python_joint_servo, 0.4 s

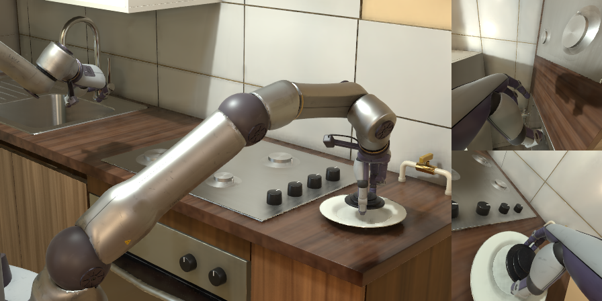R joints 12 43 52 5 52 -44, 660 -403 39, 1 0 -100, 92 40 1, 80, tips 16 4 137, 27 101 138, 6 100 138, -11 28 71. L joints 7 9 122 -126 34 66, 553 411 152, 25 69 -67, -96 24 -11, 42, tips 16 -7 137, 26 -94 138, 6 -36 98, -11 -31 88. Camera -714 -1162 654, 73 61 -31, 65 -76 0
right.servo_j([0.208, 0.743, 0.907, 0.094, 0.900, -0.767])
right.gripper.move(0.080)
right.move_thumb(0.016, 0.004, 0.137)
right.move_index(0.027, 0.101, 0.138)
right.move_middle(0.006, 0.100, 0.138)
right.move_ring(-0.011, 0.028, 0.071)
left.servo_j([0.116, 0.164, 2.133, -2.202, 0.594, 1.154])
left.gripper.move(0.042)
left.move_thumb(0.016, -0.007, 0.137)
left.move_index(0.026, -0.094, 0.138)
left.move_middle(0.006, -0.036, 0.098)
left.move_ring(-0.011, -0.031, 0.088)

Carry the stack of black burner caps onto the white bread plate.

right.servo_j([0.210, 0.740, 0.947, 0.099, 0.864, -0.774])
right.gripper.move(0.065)
right.move_thumb(0.018, 0.022, 0.137)
right.move_index(0.026, 0.092, 0.139)
right.move_middle(0.005, 0.091, 0.137)
left.gripper.move(0.041)
left.move_thumb(0.016, -0.006, 0.137)
left.move_index(0.027, -0.094, 0.138)
left.move_middle(0.005, -0.036, 0.098)
